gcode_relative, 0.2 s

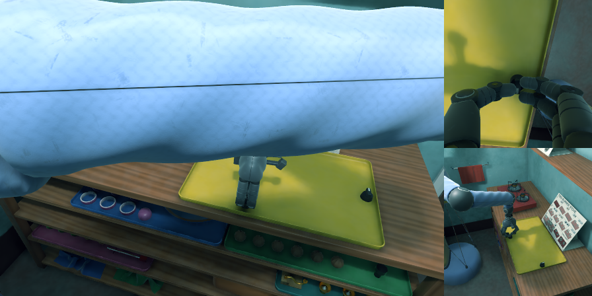R 611 -462 34, -1 1 -100, -99 -13 0, 5, tips 0 -15 159, 15 12 160, -15 12 160. Base. Camera 13 -562 677, 75 24 -61, 33 -94 5

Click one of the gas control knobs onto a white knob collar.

G91 G1 X0.4 Y2.6 Z7.9 A0.1 B0.0 C-0.5 S0.0
